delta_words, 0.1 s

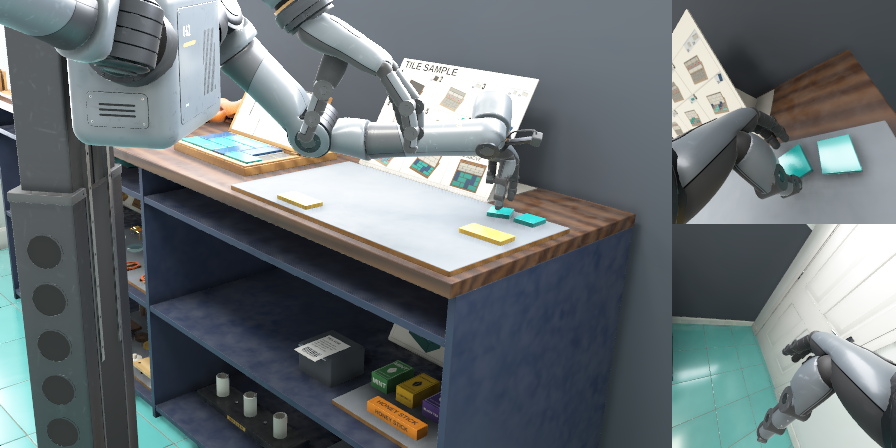R 30 195 879, 0 100 -1, 99 0 -13, 96, tips 17 -13 122, 29 106 123, 6 107 125, -18 107 121. L 360 479 1582, 0 100 -1, -39 -1 -92, 54, tips 17 -12 124, 27 -82 125, 6 -82 125, -13 -40 67. Base. Camera 528, 1 33 95, 100 -3 0

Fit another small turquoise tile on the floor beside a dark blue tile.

R right 0t500500500 L left 1 down 5 away 1 tipaway 0 open 1t500500500i500499500m500500500r500500499 B500500500
